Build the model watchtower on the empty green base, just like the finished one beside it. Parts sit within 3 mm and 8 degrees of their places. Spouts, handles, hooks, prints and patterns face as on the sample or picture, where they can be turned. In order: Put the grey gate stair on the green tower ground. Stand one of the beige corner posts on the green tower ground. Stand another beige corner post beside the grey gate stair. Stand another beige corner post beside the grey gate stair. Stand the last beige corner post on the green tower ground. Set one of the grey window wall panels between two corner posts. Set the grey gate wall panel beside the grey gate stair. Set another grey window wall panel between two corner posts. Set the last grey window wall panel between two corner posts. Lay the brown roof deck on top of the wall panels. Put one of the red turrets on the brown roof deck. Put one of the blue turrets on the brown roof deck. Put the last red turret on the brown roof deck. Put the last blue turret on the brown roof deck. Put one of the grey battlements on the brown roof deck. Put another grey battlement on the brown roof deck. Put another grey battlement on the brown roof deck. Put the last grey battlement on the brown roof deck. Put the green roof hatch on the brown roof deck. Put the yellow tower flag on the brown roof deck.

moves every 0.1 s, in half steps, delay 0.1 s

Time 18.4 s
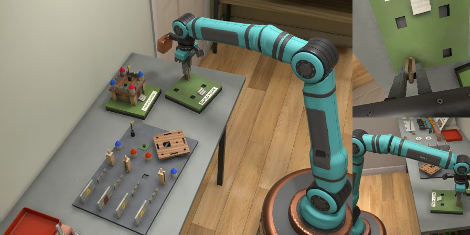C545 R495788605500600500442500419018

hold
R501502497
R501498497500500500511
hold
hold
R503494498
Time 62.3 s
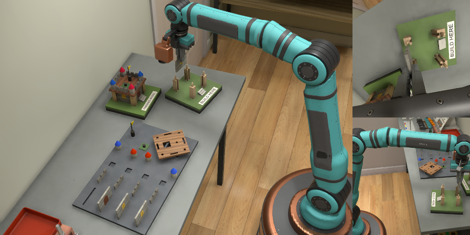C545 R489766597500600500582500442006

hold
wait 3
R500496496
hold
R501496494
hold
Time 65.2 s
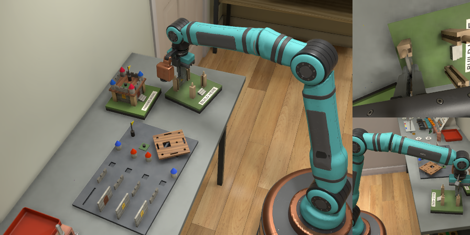C545 R489788596500600500582500442006

hold
hold
R502492496
R502482496
R501468497
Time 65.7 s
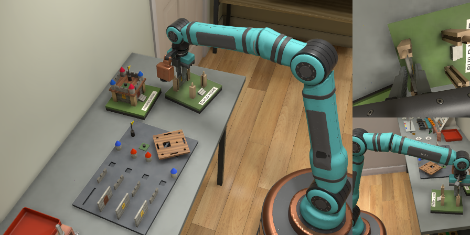C545 R489788596500600500582500442017

R500444496
R497428488
R484422458
R470432424500498500500
R453458395500496500500
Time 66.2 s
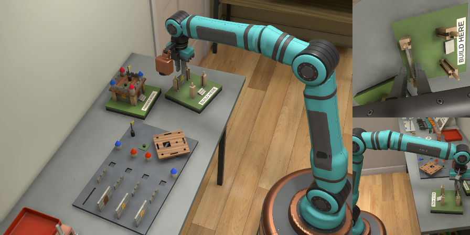C545 R487776593500600500581500442017

R448484379499496498505
R445500374500496500500
R445506371500496500500
R445506371498496501500
R445506371498496501500
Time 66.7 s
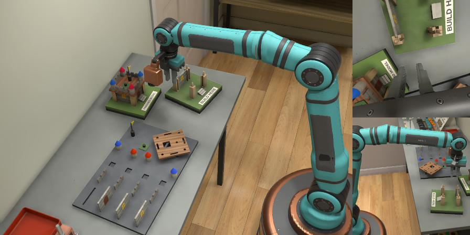C545 R476773568500600500583500444022

R443506372498496501500
R444506369498494501500
R444506369
R445506371498494501500
R443506372
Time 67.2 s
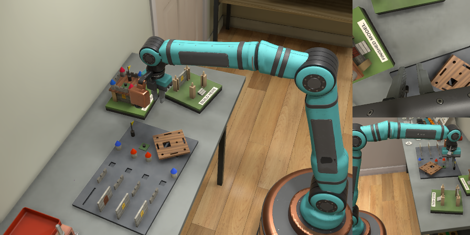C545 R465775544500600500585500447022

R443506372500496500500
R443508372500496500500
R445508371500494500500
R445508371
R445506371498494501500
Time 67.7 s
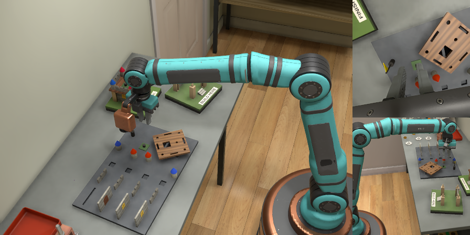C545 R452777515501600500587500450022

R443506372
R443508372498496501500
R443506372498496501500
R446508373498494501500
R445506374
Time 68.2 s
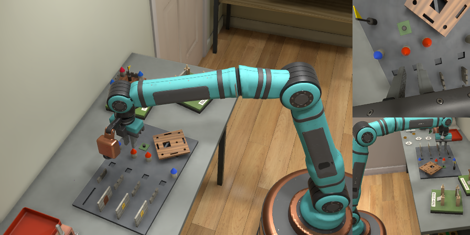C545 R440779488501600500588500453022

R445508374498496501500
R445506374500496500500
R445508374500496500500
R448510379500496500500
R453514390498496501500
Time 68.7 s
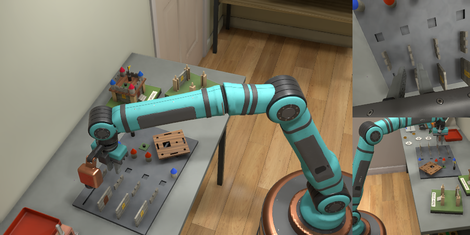C545 R428781462501600500590500456022

R467522419
R480528451
R491522479
hold
hold
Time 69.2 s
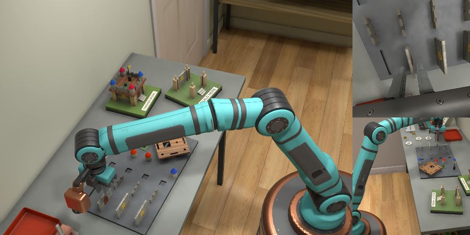C545 R422786448500600500590500457022

hold
hold
hold
R502496503
R503496505
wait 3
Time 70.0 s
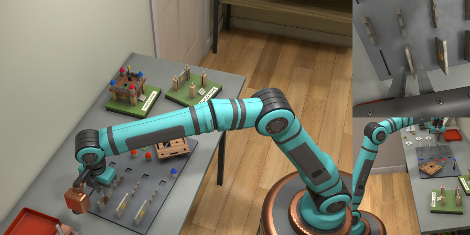C545 R422786448500600500590500457022

R501512502
R503526501
R503538501
R503536501
R502524503
hold
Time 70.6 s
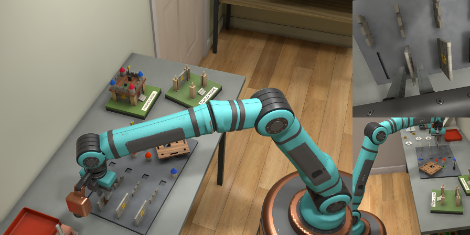C545 R422792448500600500590500457022

hold
R503498501501500502478
hold
hold
hold
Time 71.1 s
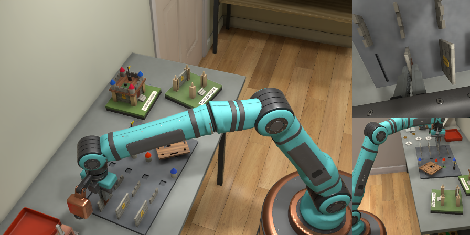C545 R422793448500600500590500457006

R501494502
R501484502
R502466503
R509444513
R520426530
R539422560
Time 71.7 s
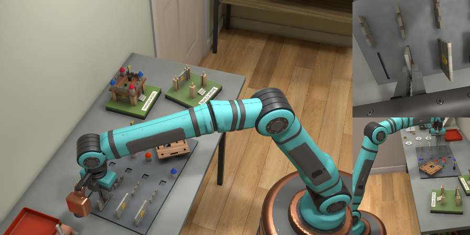C545 R423788449500600500590500457006

R557428587500502500500
R571446609500504500500
R574458619500506500500
R578470624
R578474624500506500500
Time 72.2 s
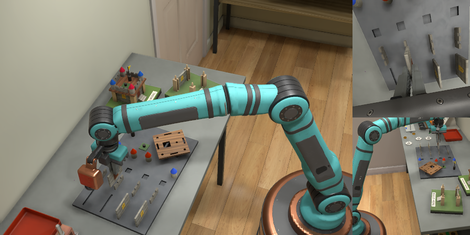C545 R434776468500600500589500455006

R580478624
R579478623500506500500
R579478623
R578476624502504499500
R578476624502504499500
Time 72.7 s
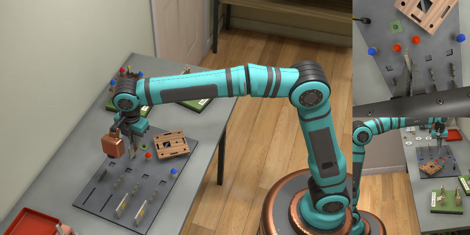C545 R450772494499600499588500452006

R578476624502506499500
R579478623
R579478623502506499500
R579478623
R578478624500506500500
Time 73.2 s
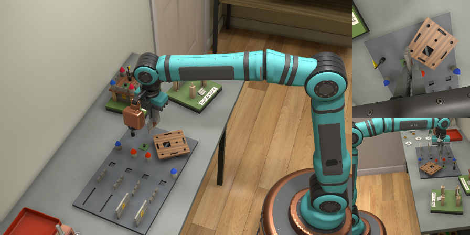C545 R466768520500600500586500449006

R578476624
R578478624500506500500
R578478621
R578478621502504499500
R578476624502504499500
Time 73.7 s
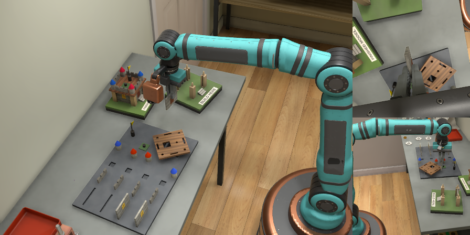C545 R482764545499600499584500446006

R578478624502506499500
R578478624
R578482621502506499500
R575494616
R568510606502504499500
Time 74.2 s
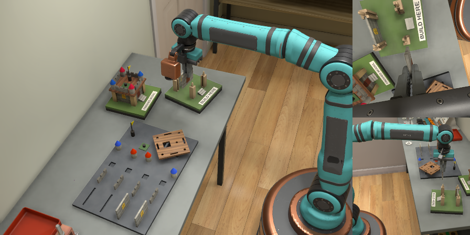C545 R498760571500600499582500443006

R550528577
R529536545
R512528518
hold
hold
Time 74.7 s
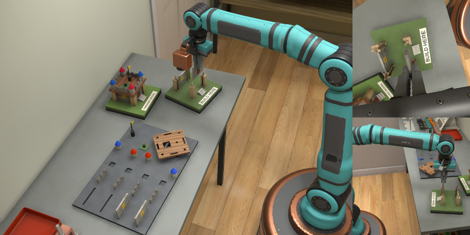C545 R506766584500600499582499442006

hold
hold
hold
R500496496
R500496493
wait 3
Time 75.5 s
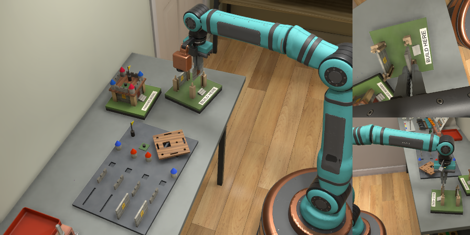C545 R506766584500600499582500442006

R502506499
R503516501
R503526501
R502528499
R503526498
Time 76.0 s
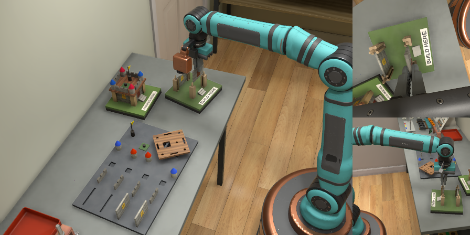C545 R506769584500600499582500442006

R501522497
R502522499
R501526497
R503536498
R503544498
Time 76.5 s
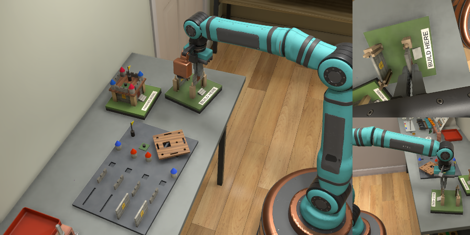C545 R506776584500600499582500442006

R502550499
R501552497
R501546497
R501538497
R503522498
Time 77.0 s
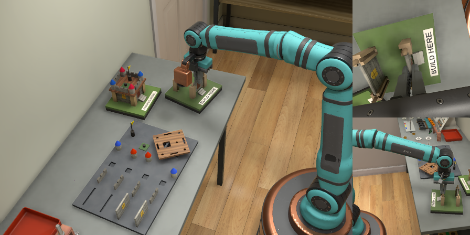C545 R506786584500600499582500442006

R502510499
hold
hold
R502500499
R501498497500500500511
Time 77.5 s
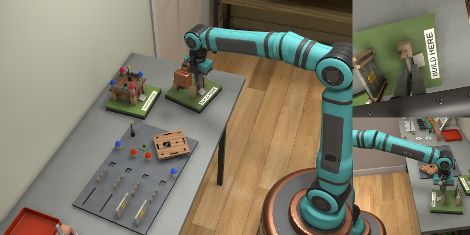C545 R506788584500600499582500442006

hold
hold
hold
R503494498
R502482499
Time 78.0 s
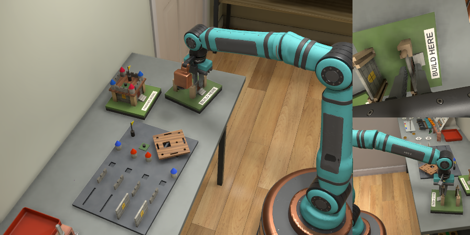C545 R506788584500600499582499442017

R502466499
R498440494
R495422484
R480422451
R463436417500498500500
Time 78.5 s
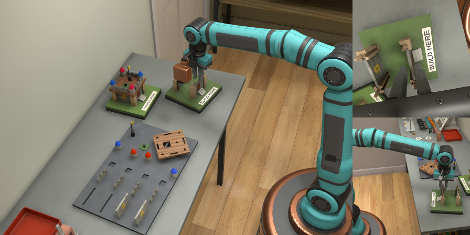C545 R505777582500600499582500442017

R449464385500496500500
R442486373501494502505
R440502367
R437508367500496500500
R437508367498496501500
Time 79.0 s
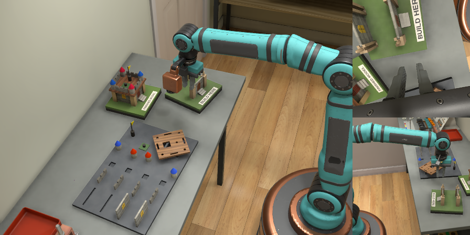C545 R493773557500600500583500445022

R437510367498494501500
R439508365
R439510365498494501500
R439508365
R437510367498496501500
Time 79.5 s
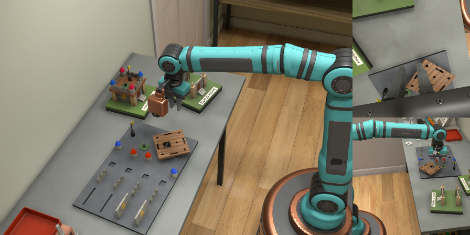C545 R480775529500600500585500448022

R437508367500496500500
R437508367500494500500
R439508365
R440510367498494501500
R440510367
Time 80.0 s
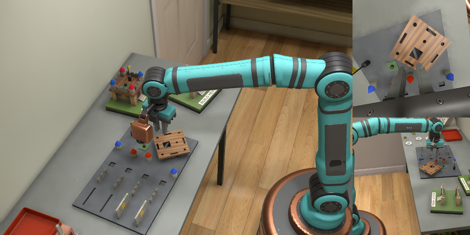C545 R467777502500600501587500451022

R439510368498494501500
R437510367
R437508367498494501500
R439508368
R439508368498494501500
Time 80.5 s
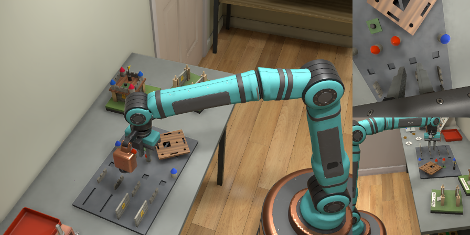C545 R454780474500600500589500454022

R438508371
R438510371498494501500
R441512376
R447514384498496501500
R461522413
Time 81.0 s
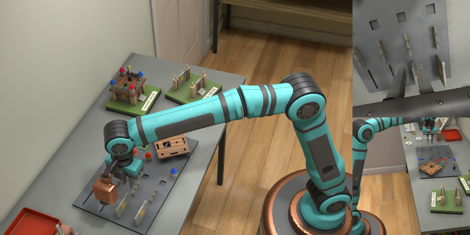C545 R441782447500600500590500457022

R476528444
R489522476
R497512492
hold
hold
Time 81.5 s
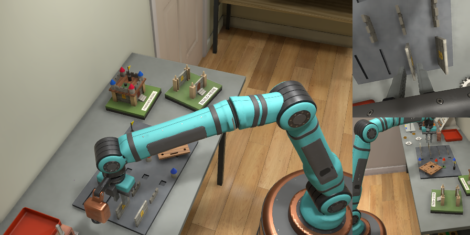C545 R438786440500600500590500457022

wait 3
R503496505
hold
R503496505
hold
hold
R502512503
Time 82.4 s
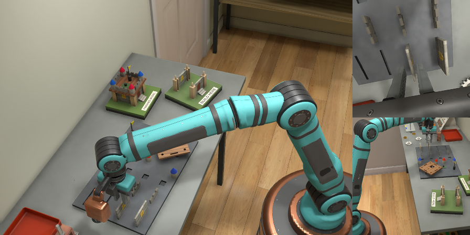C545 R438786441500600500590500457022

R504526502
R503536501
R503536501
R501524502
hold
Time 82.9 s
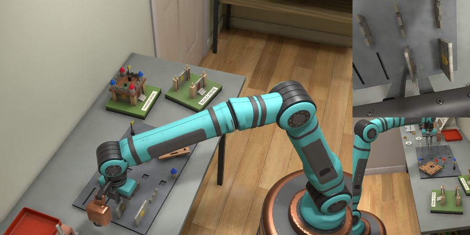C545 R438792441500600500590500457022

hold
R503498501500500500478
hold
hold
hold
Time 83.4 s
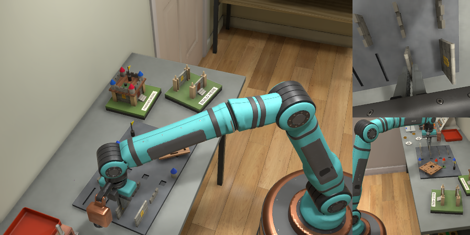C545 R438793441500600500590500457006

R501494502
R501484502
R502466503
R507444515
R515426531500504500500
R530424564500514500500
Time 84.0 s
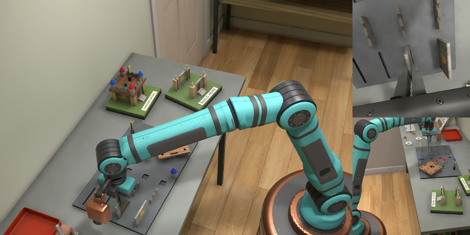C545 R438788442500600500590500457006

R542432594500526500500
R551448619500536500500
R556460631500540500500
R557470632500544500500
R558476634502544499500
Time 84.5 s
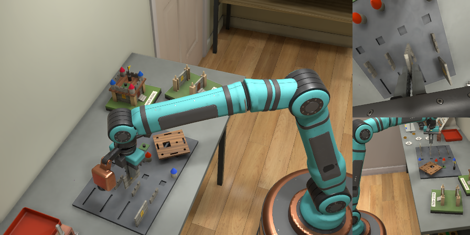C545 R447776462500600499580500439006

R556478635502544499500
R556480635502544499500
R556478635500544500500
R558478634501544502500
R558478634501544502500
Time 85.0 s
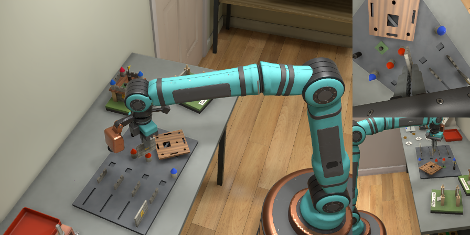C545 R458772490500600499556499417006

R558480634502544499500
R558480634502544499500
R558480634502544499500
R558478634502544499500
R558478634502544499500
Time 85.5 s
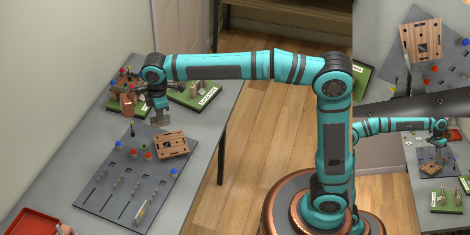C545 R471768521500600499524499403006

R556480635502544499500
R556480635503544501500
R557478632503544501500
R557478632502544499500
R557478632502544499500
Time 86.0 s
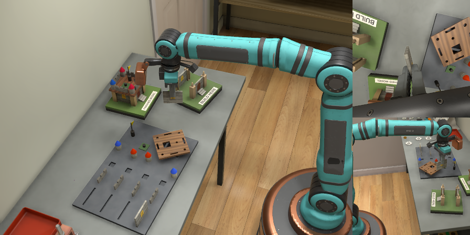C545 R483764549500600500492500400006

R556480635502544499500
R556480635502542499500
R557480632502542499500
R557480632502544499500
R557484632503544501500
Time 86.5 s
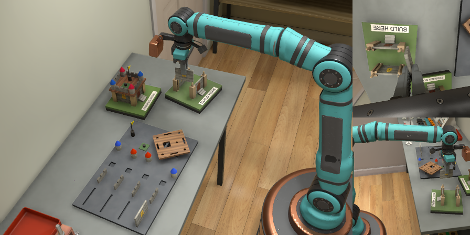C545 R494761577500600500461500408006

R554498627503538501500
R549512616500530500500
R534530583500520500500
R522536548
R509528518
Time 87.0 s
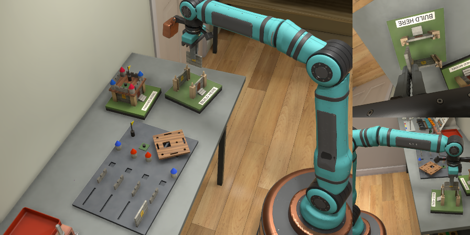C545 R503764598500600499443499418006

hold
R502502499
R502498499
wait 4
R501496494
R500496493
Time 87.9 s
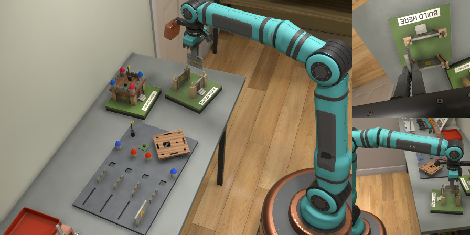C545 R504766599500600500443500418006

hold
hold
hold
R503506498
R503516498
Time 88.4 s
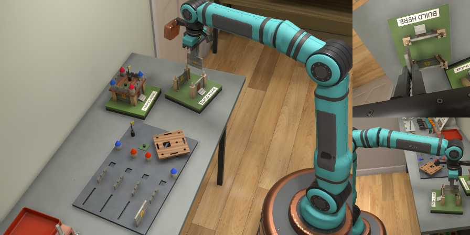C545 R504766599500600500443500418006

R502526499
R501530497
R501526497
R502522496
R502520499
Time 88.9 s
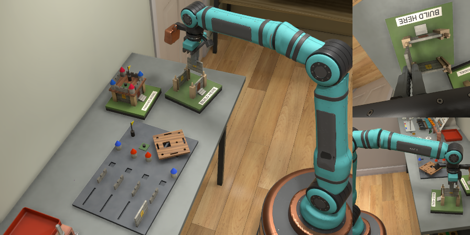C545 R504772599500600500443500418006

R502526499
R502536499
R502546496
R501550497
R502552496
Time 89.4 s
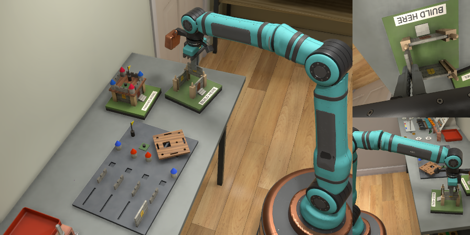C545 R504781599500600500443500418006

R502546499
R503538498
R502522499
hold
hold
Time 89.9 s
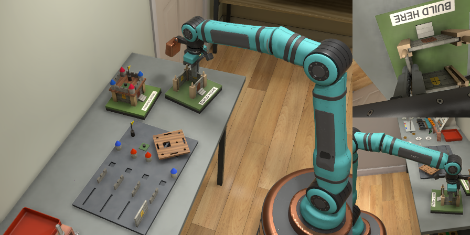C545 R504788599500600500443500418006

R501500497
R501498497502500499511
hold
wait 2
R503494498
R503482498
